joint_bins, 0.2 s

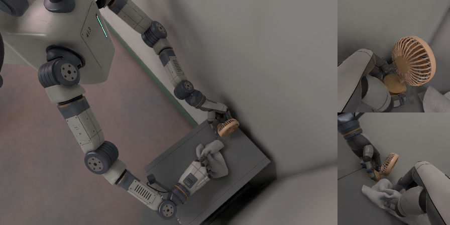R joints 27 43 -13 39 132 -79 -105, 491 -309 31, 40 58 -71, 44 56 70, 0, tips 17 37 125, 16 55 127, 6 45 63, -10 43 56, -22 42 51. L joints 44 -5 -71 59 164 41 -52, 556 -173 15, 34 -69 -63, -92 -39 -7, 21, tips 18 -22 124, 15 -72 125, 6 -45 63, -10 -43 56, -22 -41 51. Torso joints 378. Camera 440 -467 855, -12 38 -92, 99 13 -7

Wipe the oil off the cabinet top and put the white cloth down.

115 130 132 145 131 135 131 0 128 128 128 128 128 128 128 128 128 128 128 128 128 128 128 128 128 128 128 128 128 128 17 128 128 128 128 128 128 128 128 128 128 128 128 128 128 128 128
